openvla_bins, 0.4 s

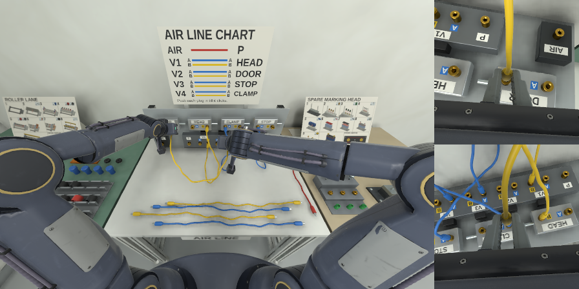R 47 -5 616, -10 -1 99, -99 -10 -10, 14. L -221 -63 709, 6 -1 100, -100 6 6, 14. Base. Camera 626, 0 -74 -67

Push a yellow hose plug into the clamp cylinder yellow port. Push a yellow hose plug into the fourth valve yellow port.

128 128 128 128 128 128 0 127 114 144 129 129 129 0 128 128 128
